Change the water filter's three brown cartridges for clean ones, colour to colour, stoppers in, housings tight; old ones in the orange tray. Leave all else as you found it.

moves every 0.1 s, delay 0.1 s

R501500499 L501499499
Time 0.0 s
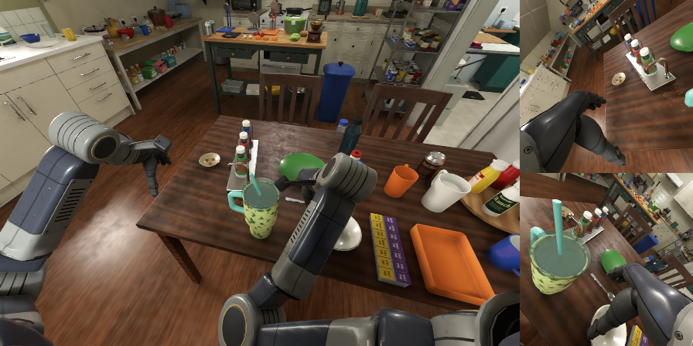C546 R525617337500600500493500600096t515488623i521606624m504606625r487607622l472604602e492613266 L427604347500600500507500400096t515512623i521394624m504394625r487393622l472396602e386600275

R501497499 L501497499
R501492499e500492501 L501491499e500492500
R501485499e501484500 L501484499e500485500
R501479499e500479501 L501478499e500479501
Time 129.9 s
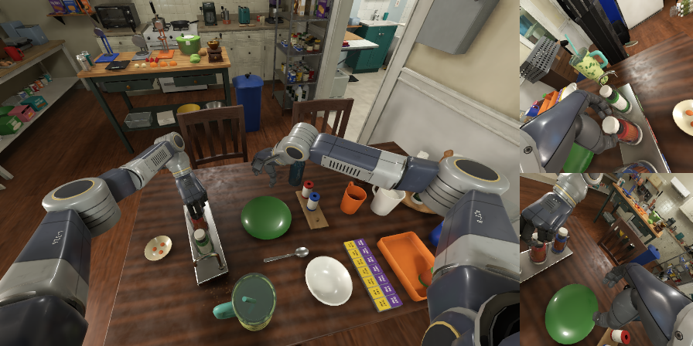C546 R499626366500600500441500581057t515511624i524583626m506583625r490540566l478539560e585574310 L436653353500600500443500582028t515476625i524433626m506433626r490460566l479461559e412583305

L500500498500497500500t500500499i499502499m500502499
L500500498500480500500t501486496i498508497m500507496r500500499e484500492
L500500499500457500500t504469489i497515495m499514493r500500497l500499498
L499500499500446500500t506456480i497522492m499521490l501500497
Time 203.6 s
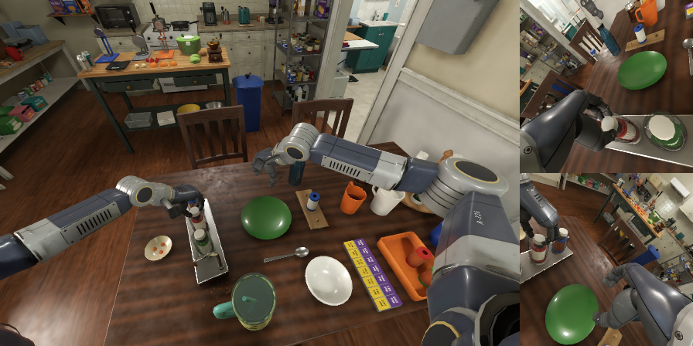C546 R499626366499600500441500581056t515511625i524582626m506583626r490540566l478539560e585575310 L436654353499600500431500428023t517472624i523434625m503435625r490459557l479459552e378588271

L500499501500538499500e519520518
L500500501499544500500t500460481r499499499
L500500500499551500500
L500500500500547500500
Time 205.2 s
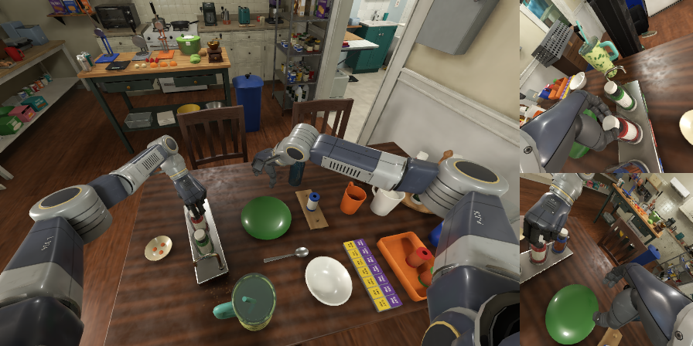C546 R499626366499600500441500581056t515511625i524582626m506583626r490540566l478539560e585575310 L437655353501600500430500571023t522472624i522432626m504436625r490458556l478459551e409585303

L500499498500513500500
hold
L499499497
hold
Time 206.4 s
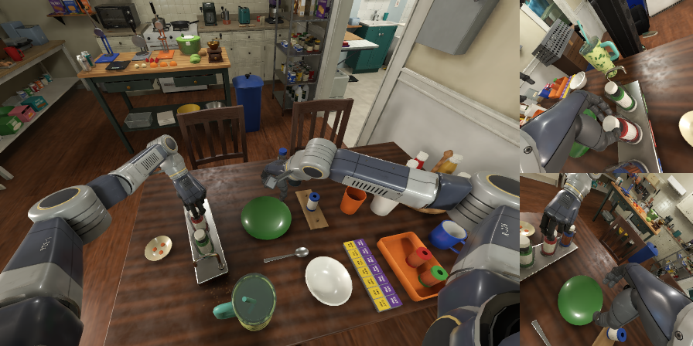C546 R508626351500600500443500582056t515511625i524582626m506583626r490540566l478539560e598575301 L436652354500600500427500569030t525475624i525428626m503432626r490458556l478459551e406583302

Re501500499 L505479519500476500500t492510501i499493500m502489500r501503504l501502506
L505484522500474500500t494505500m502496500r500501505l500501503
L505490520500478499500r500501505
L504495512500487499500t498500500r500500504l500500502
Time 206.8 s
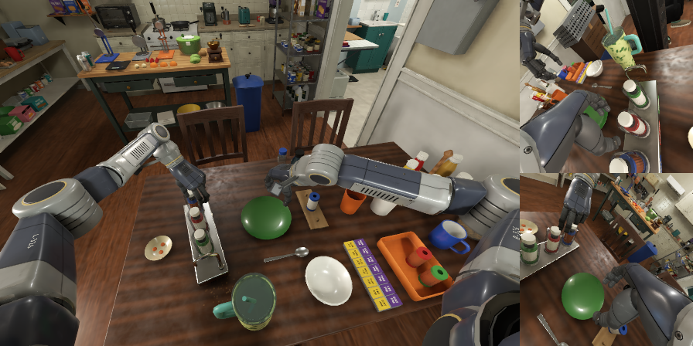C546 R509626349500600500444500583056t515511625i524582626m506583626r490540566l478539560e598575300 L438644362500600500409500542052t517486625i524419626m506419625r490460562l478460556e406581303

L502497503501495500500
Lr500500502
Ll501500502
L499500498
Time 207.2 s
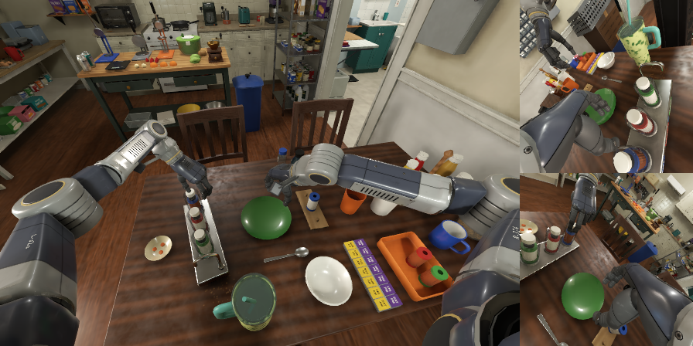C546 R509626349500600500444500583056t515511625i524582626m506583626r490540566l478539560e598575300 L439643364500600500406500535052t515487625i524419626m506420625r490460566l478460558e405581302

hold
hold
R500500500 L500500497
hold
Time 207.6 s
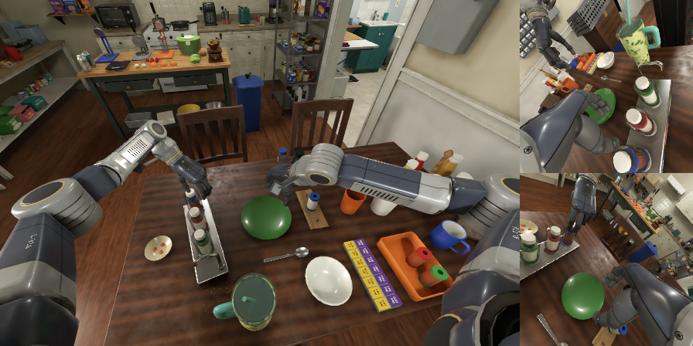C546 R509626349500600500444500583056t515511625i524582626m506583626r490540566l478539560e598575300 L439643364500600500406500535052t515487625i524419626m506420625r490460566l479460559e405581302

hold
L500499498
hold
B502500502
B510499508
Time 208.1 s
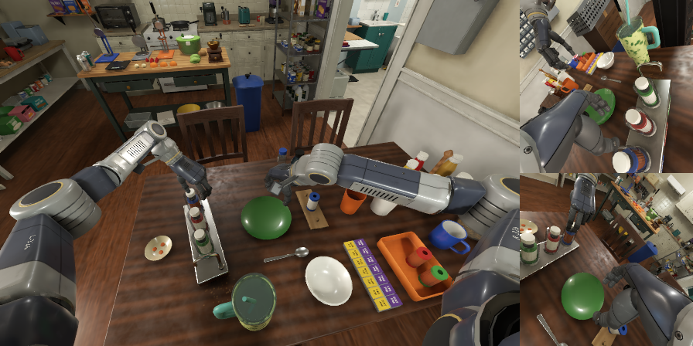C546 R509626349500600500444500583056t515511625i524582626m506583626r490540566l478539560e598575301 L438643364500600500406500535052t515487625i524419626m506420625r490460566l479460559e405581302

B522497517
R500501502 B532496524
B534495525
B529496521
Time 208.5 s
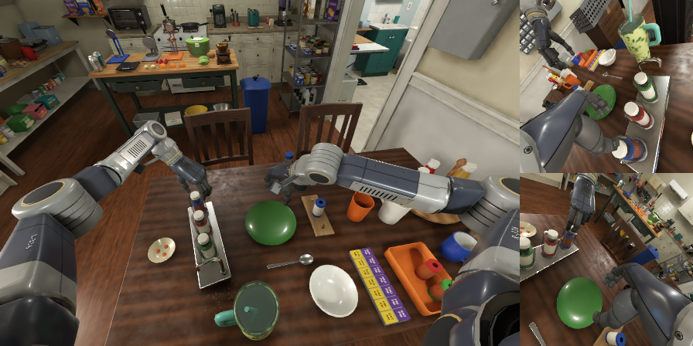C546 R509626350500600500444500583056t515511625i524582626m506583626r490540566l478539560e597575304 L438643365500600500406500535052t515487625i524419626m506420625r490460566l479460559e405581305

B517498513
hold
hold
hold
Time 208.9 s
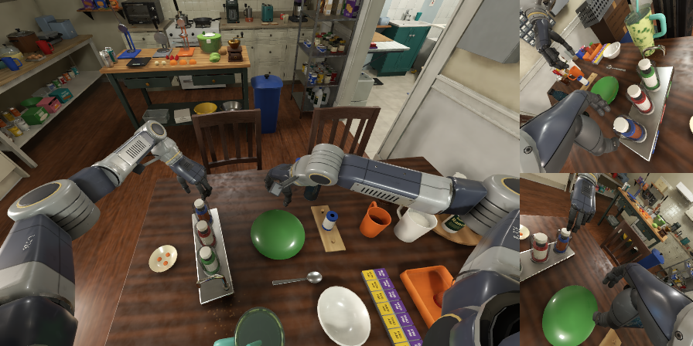C546 R509626347500600500444500583056t515511625i524582626m506583626r490540566l478539560e599575298 L439643362500600500406500535052t515487625i524419626m506420625r490460566l479460559e404581299

hold
hold
hold
hold
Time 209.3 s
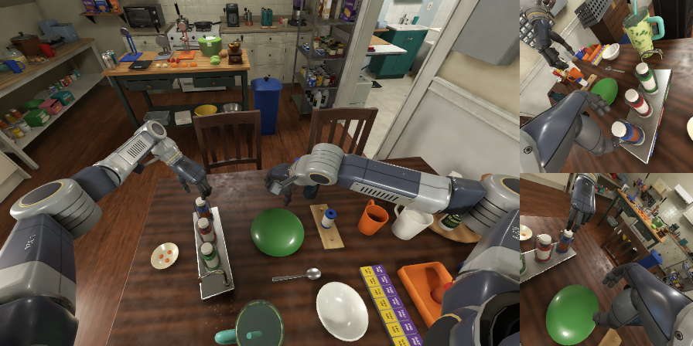C546 R509627349500600500444500583056t515511625i524582626m506583626r490540566l478539560e598575300 L438643364500600500406500535052t515487625i524419626m506420625r490460566l479460559e405581302

hold
hold
hold
L501512499500502500500t500499500
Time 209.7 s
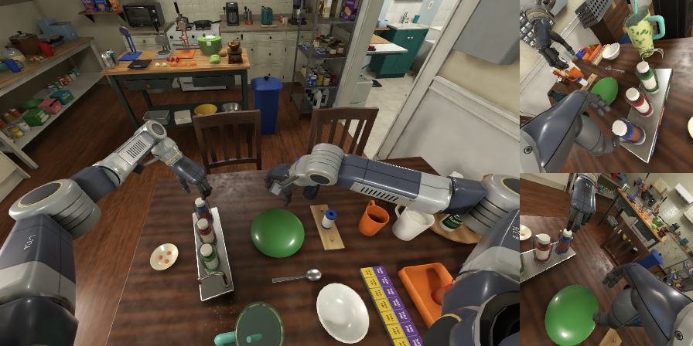C546 R509626349500600500444500583056t515511625i524582626m506583626r490540566l478539560e598575300 L438643364500600500406500535052t515487625i524419626m506420625r490460566l479460559e405581302

L502525499500504500500t500488499i500506499m500506499r500500499l500500499
L502527498t500497500i500503500m500503500r500500499l500501501
L501521498t500489498i500506499m500506499l500501500
L500511497t500503500i500501500m500500501r500500501l500500501
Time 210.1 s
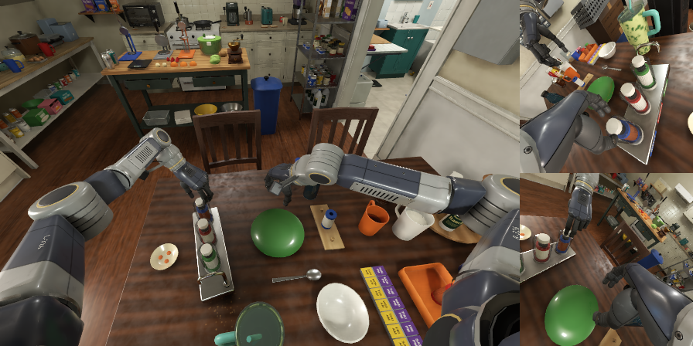C546 R509626349500600500444500583056t515511625i524582626m506583626r490540566l478539560e598575300 L439653363500600500408500538042t515480624i524423625m506423625r490460566l479461559e410586303

hold
L500499498
Li500499500
Lt500496500i500504500m500505499
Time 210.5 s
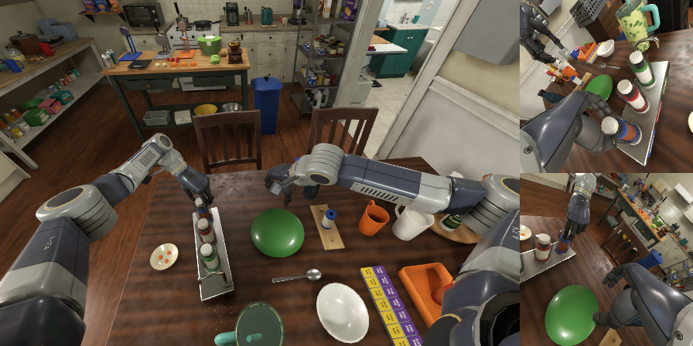C546 R509626349500600500444500583056t515511625i524582626m506583626r490540566l478539560e598575300 L439654363500600500408500538043t515482624i524424625m506424626r490460567l478461560e410586303

Lt500488500i500512500m500513499r500500499
L500499498500499500500m500513500
Lt500489500i500511500m500511500
L500499498500501500500t500493498i499502499m500502498l500500499
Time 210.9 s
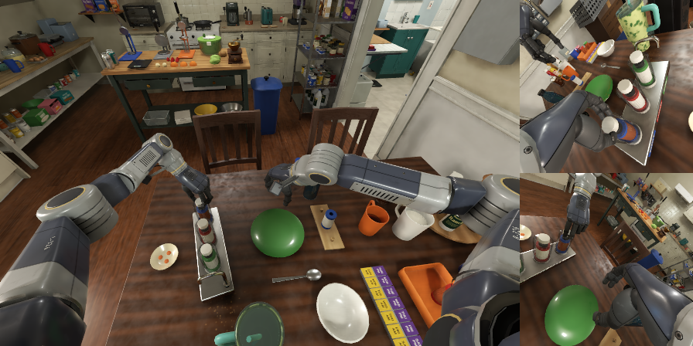C546 R509626349500600500444500583056t515511625i524582626m506583626r490540566l478539560e598575300 L439654363500600500407500538027t515476625i524434626m506433626r490460566l478461560e410586303

L500500498500500500500t502476491i498509496m500509494r500500498l500500498
Lt504461482i497516493m499517490r500500497l501500497
Lt505459481i498519493m499519491r500500497
L501499498500501500500t505462483m499520492r500500497l501499497
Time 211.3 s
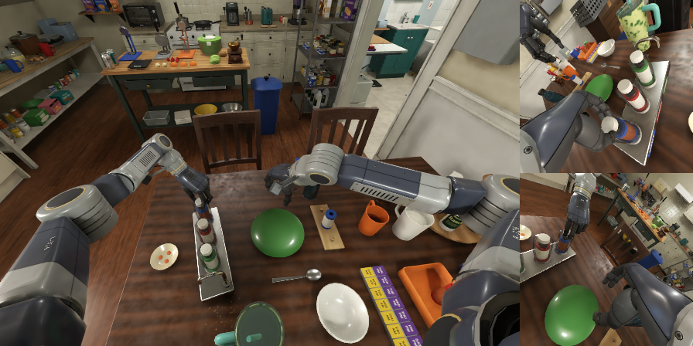C546 R509626349500600500444500583056t515511625i524582626m506583626r490540566l478539560e598575300 L439655363500600500407500537024t515473624i523434625m506433624r490460564l479461557e410586303

Lt503470488i498516495m500516494r500500497
L501499498500497500500t503469488r500500497l500500498
L501499498500487500500t504465485i497518494m500518492r500500497l500500498
L501499498500477500500t503470489i498514496m500515494l500500498e471505481
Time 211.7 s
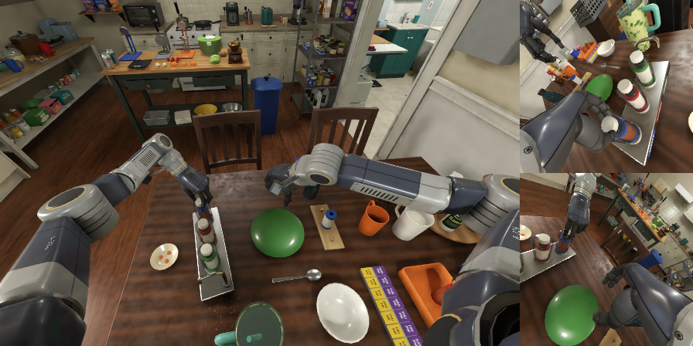C546 R509626349500600500444500583056t515511625i524582626m506583626r490540566l478539560e598575300 L439655363500600500406500534024t515473624i524435625m505433625r490460560l479460555e407587301

L500499498501469500500t505466486i497516495m500517493r500499497l500499498
L500499499501465500500t509462483i497516494m500520491l500499498
L500499501501463500500t513459481i497518493m499523490e471507472
L500499502500465500500t517459481m498524489r500499499l500499499
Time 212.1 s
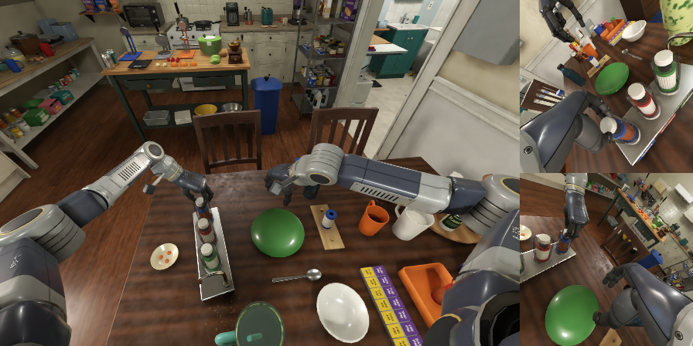C546 R509626349500600500444500583056t515511625i524582626m506583626r490540566l478539560e599575300 L439655363500600500401500488022t506472623i524438624m507432625r490459557l478459552e392590289

L500498501501477500500t518459481i496516494l500499499
L500498501501491500500t518459480r499498499
hold
Lt508464485i498517494m501517493
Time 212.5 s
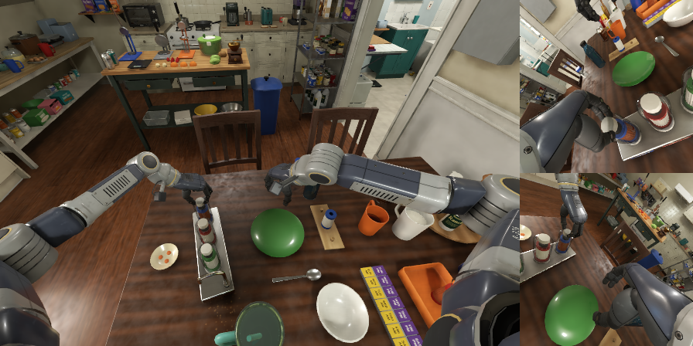C546 R509626349500600500444500583056t515511625i524582626m506583626r490540566l478539560e598575300 L439654363500600500408500462023t517473624i523435625m504435625r490458556l478458551e389591284

L500499498500497500500i498518493
L500499497500484500500t503461482i497521492m501518491e491496491
L500500497500469501500t503459480i497522491m500519490
L500500497500464501500
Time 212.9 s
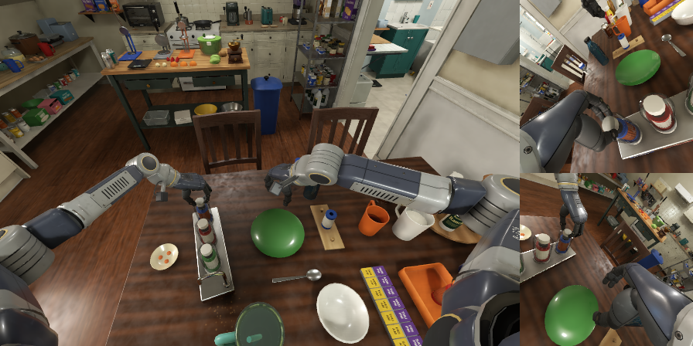C546 R509626349500600500444500583056t515511625i524582626m506583626r490540566l478539560e598575300 L439654363500600500416500446024t518473624i523434625m505435625r490457556l478458551e385589280

L500500498500466500500
L499500498500469500500
L500499498500470500500
L500500497499469500500
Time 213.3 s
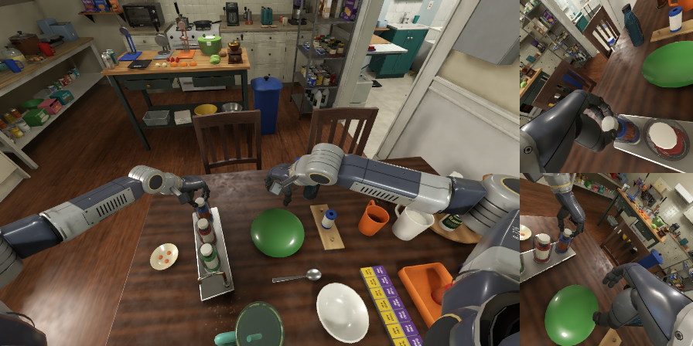C546 R509626349500600500444500583056t515511625i524582626m506583626r490540566l478539560e598575300 L439654363500600500452500412023t517472624i525435625m504434625r490457556l478458551e381583279

L500500497500467500500t504460481m502520490
L500499498500465501500
L500499498499460501500
L500499498500453501500e525521520
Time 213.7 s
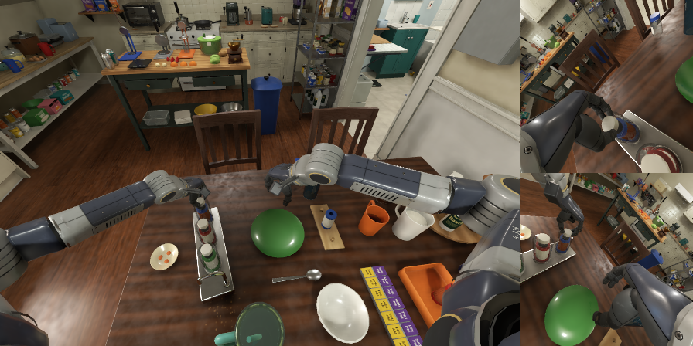C546 R509626349500600500444500583056t515511625i524582626m506583626r490540566l478539560e598575300 L439654363500600500501500400023t516472624i526435625m508433625r490457556l478458551e386590282

L500499498500448501500
L500499498500447501500e539513530
L499499498500447500500
L499499498499447500500e546507529
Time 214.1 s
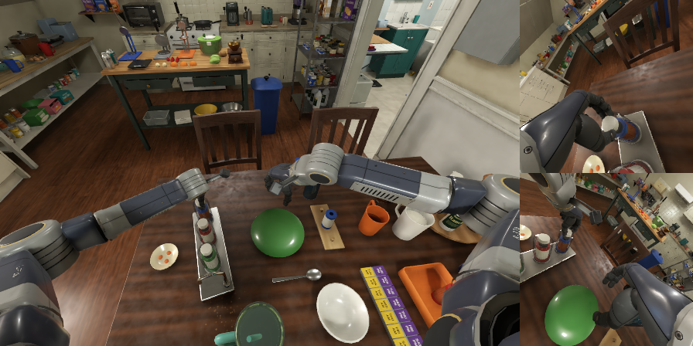C546 R509626349500600500444500583056t515511625i524582626m506583626r490540566l478539560e598575300 L439654364500600500570500429023t515472624i526435625m508433625r490457556l478458551e401596293

L499499498499447501500m497522490
L499499498499448501500t505468487i495517494m497518492r500499499
L499499497500448500500t505471489i495515495m497516493e546495522
L499499497500448500500t505468487i495516494m498518492
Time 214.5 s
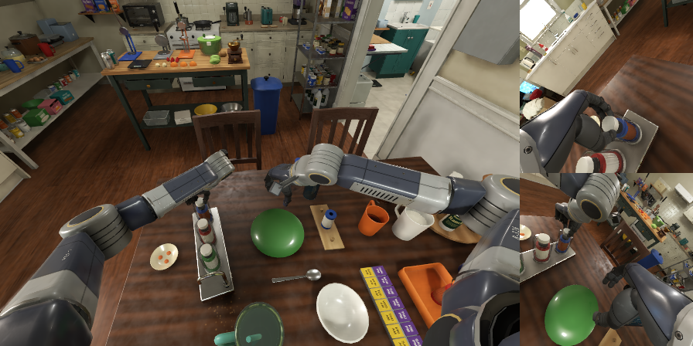C546 R509627349500600500444500583056t515511625i524582626m506583626r490540566l478539560e598575300 L439654364500600500600500501024t516473624i526435625m507433625r490457556l478458551e421597303

R499499498 L500499496500464500500t505464484i496519493m499519492
L500499496500486500500t505460481i496521492m499520491
Lt503459481i496522492
L500499497500500500500
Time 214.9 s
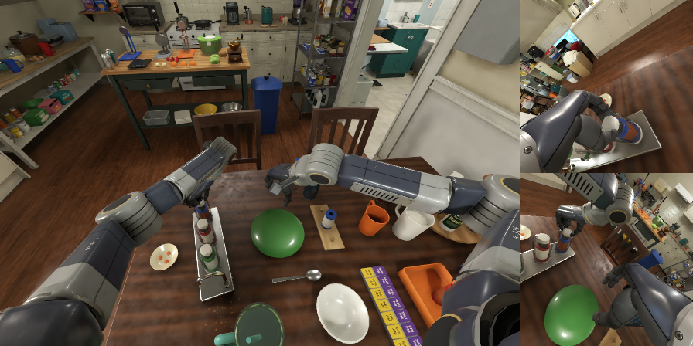C546 R509626349500600500444500583056t515511625i524582626m506583626r490540566l478539560e598575299 L439654363500600500590500543023t520473624i524434625m505435625r490457555l478458551e429595306

Lt501459481
hold
L500499498500500500500
Lt499460481
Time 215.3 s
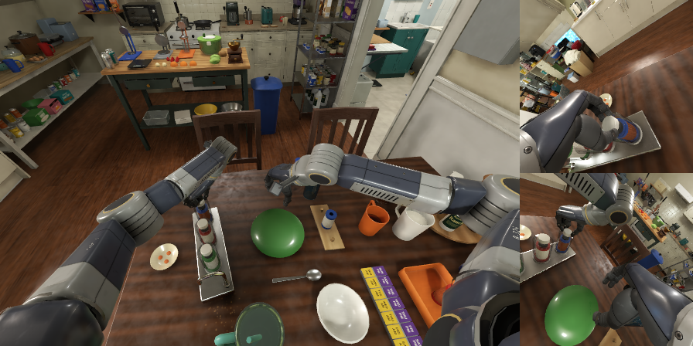C546 R509626349500600500444500583056t515511625i524582626m506583626r490540566l478539560e598575299 L439654363499600500590500544023t520473624i523434625m504435625r490457555l478458551e430595306

hold
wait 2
L500499497500502499500t498478493i499512497m501510496
L500499497500504499500t501500500i500501500m500501500
Lt500501500i500499500m500499500
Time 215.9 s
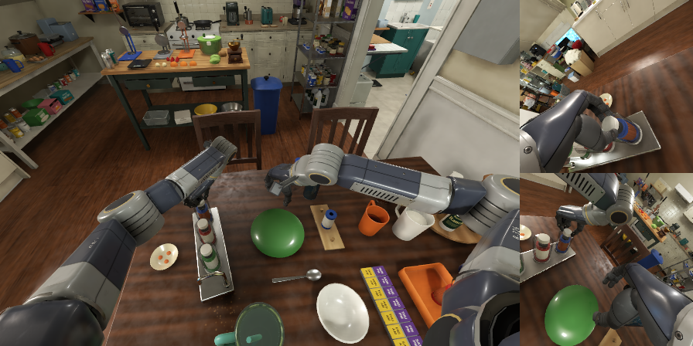C546 R509626349500600500444500583056t515511625i524582626m506583626r490540566l478539560e598575300 L439654363500600500590500544024t519473624i524433626m504435625r490457555l478458551e429595306

L500499498500506500500t500502500i499497500m499497500
L500499499500524500500t499502500i499497500m500496500
L499499500500543500500t498507500i500493500m500492500r500501502l500501501
L499500499500553500500t496508500i500491499m501492500r500502506l501503503e456505482
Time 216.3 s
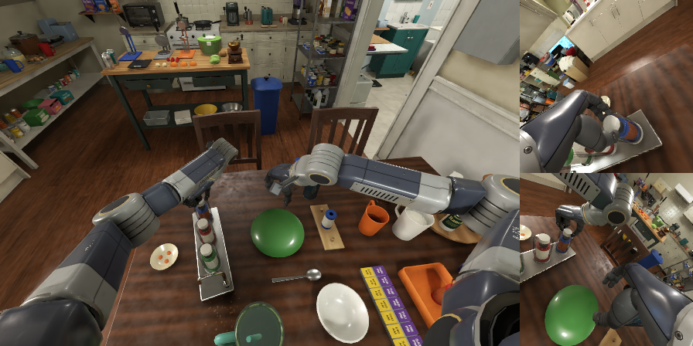C546 R509626349500600500444500583056t515511625i524582626m506583626r490540566l478539560e598575300 L439654363500600500598500519031t520477624i523429626m504431625r490457555l478458551e420597303

L499500499500556500500t496506500i500495499m502494500r500501504l500501504
L499500498500556499500t497502500r500503504l501502504e451496476
L500499499500556499500i500501500r500501505l501501505
L500499499500557500500l501501504e455490470
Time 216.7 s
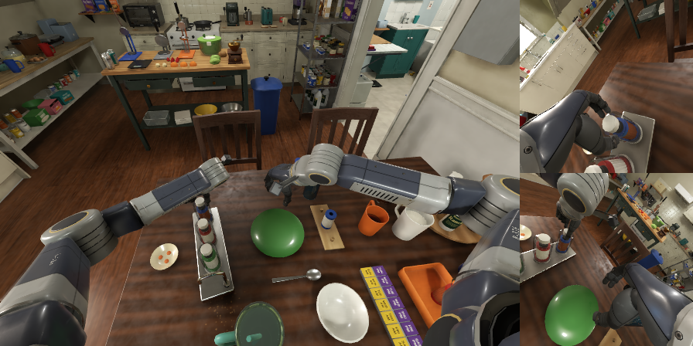C546 R509626349500600500444500583056t515511625i524582626m506583626r490540566l478539560e598575300 L439654363500600500579500439045t516483624i523423625m506424625r490460561l478461555e400596292

L500499499500557500500r500499503
L500499499500552499500t499500500r500500502l500500502e467484473
L500499499500546499500e475477482
L500499499500542499500e482471492
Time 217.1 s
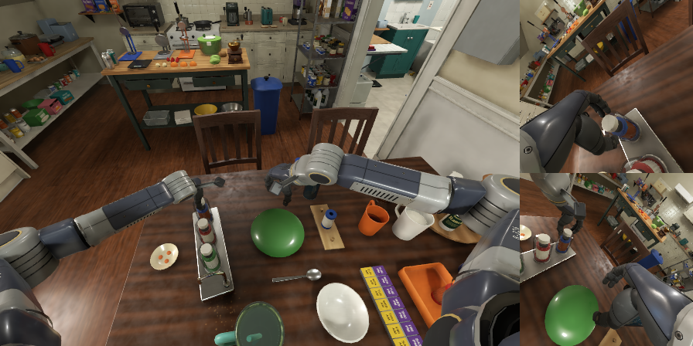C546 R509626349500600500444500583056t515511625i524582626m506583626r490540566l478539560e598575300 L439654363499600499509499400044t515483624i523424625m506424625r490460565l479461559e385589281

L499499500500536499500
L499498501501531499500
L499498501501529499500
L499498501500529500500
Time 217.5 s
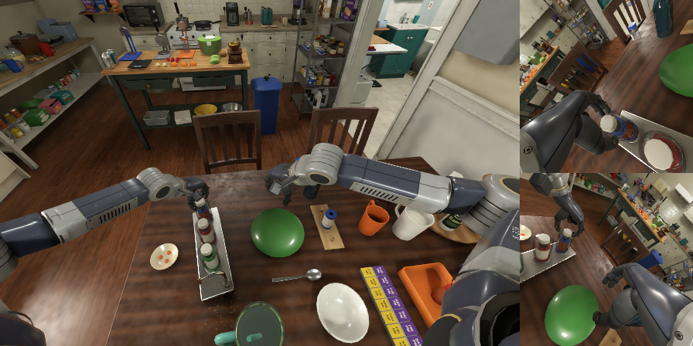C546 R509626349500600500444500583056t515511625i524582626m506583626r490540566l478539560e598575300 L439654363500600500456499410044t515483624i523424625m506424625r490460566l479461560e381582280

L499498501500530500500
L501499499501531499500
L502499499501532500500e516526508
L501499499500538500500
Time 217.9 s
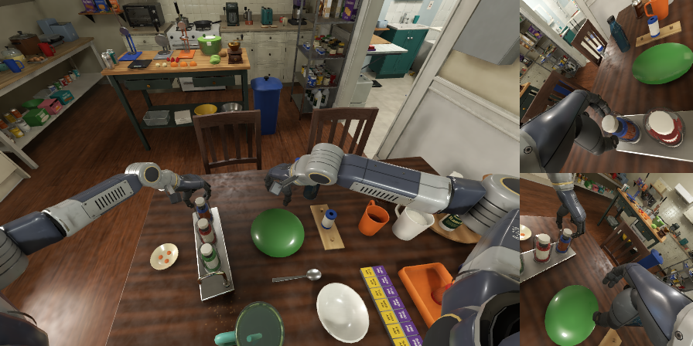C546 R509626349500600500444500583056t515511625i524582626m506583626r490540566l478539560e598575300 L439654363500600500421500438044t515483624i523424625m506424625r490460566l479461560e385590281

L500500498500545500500
L501500499500547500500
L501499499500546501500
L500499499501544501500
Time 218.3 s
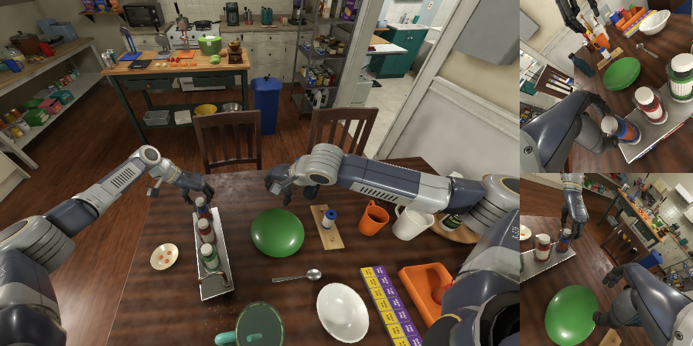C546 R509626349500600500444500583056t515511625i524582626m506583626r490540566l478539560e598575300 L439654363500600500400500500044t515483624i523424625m506424625r490460566l479461560e400590296

L500499498500529500500
L500498498500511500500
hold
hold
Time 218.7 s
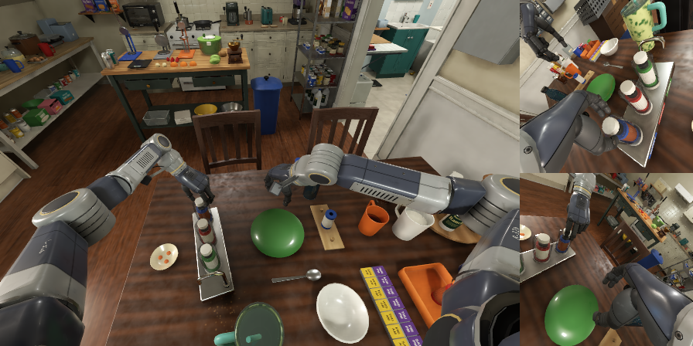C546 R509627349500600500444500583056t515511625i524582626m506583626r490540566l478539560e598575300 L439654363501600500406500535044t515483624i523424625m506424625r490460566l479461560e408588302

hold
hold
hold
L501499499
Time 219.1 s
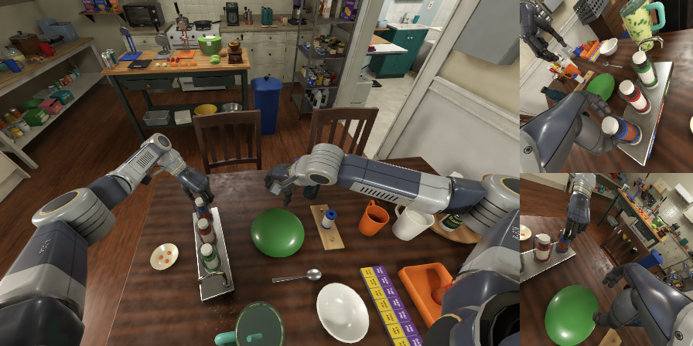C546 R509626349500600500444500583056t515511625i524582626m506583626r490540566l478539560e598575300 L439654363500600500406500534044t515483624i523424625m506424625r490460566l479461560e408588302

hold
hold
Lt500497500i500502500m501502500
L500499499500499500500t500489500i500510500m501510500
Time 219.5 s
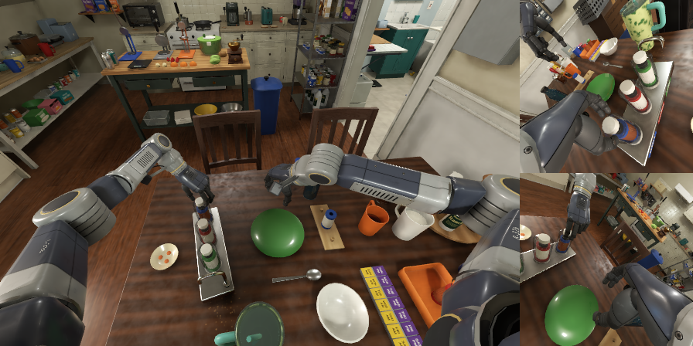C546 R509626349500600500444500583056t515511625i524582626m506583626r490540566l478539560e598575300 L439654364500600500406500534043t515483624i523424625m506424625r490460566l479461560e409587302

L500500499500498500500t500488500i500511500m500511500
L500500498500495500500t500489500i500511500m500512500
L500499498500481500500t500498499i500499500m500500499e477504485
L500500498500465500500t502481494i499506498m500506497r500500498l500499498
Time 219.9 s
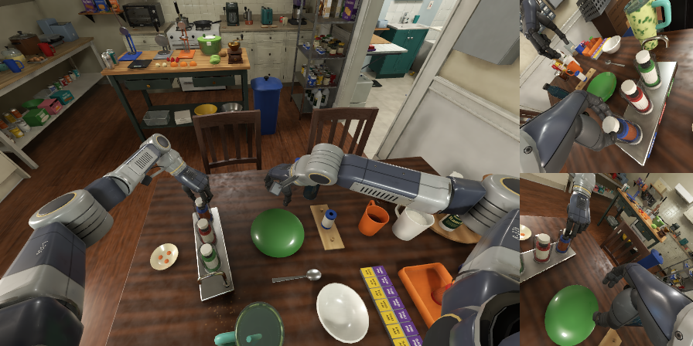C546 R509626349500600500444500583056t515511625i524582626m506583626r490540566l478539560e598575300 L439654364500600500402500521028t514476625i524433626m507434626r490460566l479461560e403588299

L500500498500456500500t505465486i498514495m499514493r500500497l501500497e460512463
L500499498500453500500t507459481i498519493m499519491l501499497
L501499498501453499500r500500497l501499497e470503467
L502498498501458499500t507459481i497522492m499522490r500500497
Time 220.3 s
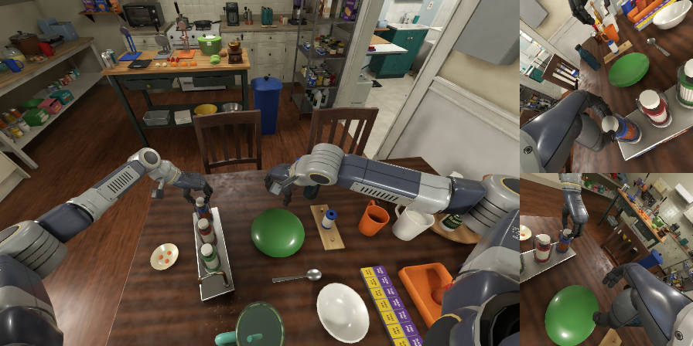C546 R509626349500600500444500583056t515511625i524582626m506583626r490540566l478539560e599575300 L439654364500600500411500453024t513472624i525433625m507433625r490460563l479460556e388592283

L502498498500463500500l500500498
L502499499500466500500t508460481r500500497l500500498e491492492
L501499499500467500500t510459480i496520493l500500498
L501499498500468500500
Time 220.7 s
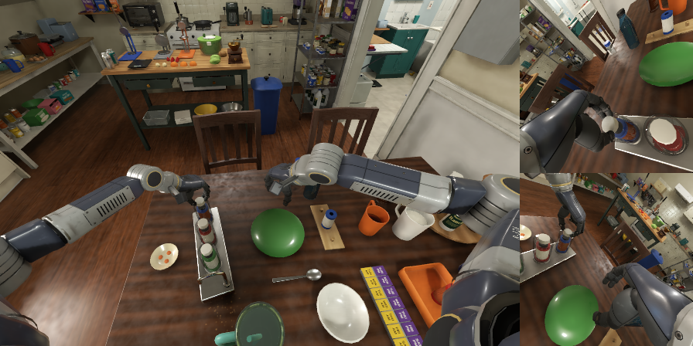C546 R509626349500600500444500583056t515511625i524582626m506583626r490540566l478539560e598575300 L439654364500600500448500415024t511472624i525435625m508433625r490460559l479460554e382588278

L501499499500469501500t511459480r500499498l500499498
L501499499499467501500
L501499499500461500500
L501499499500456501500t511459480i496521492m497523489r500499499l500499499
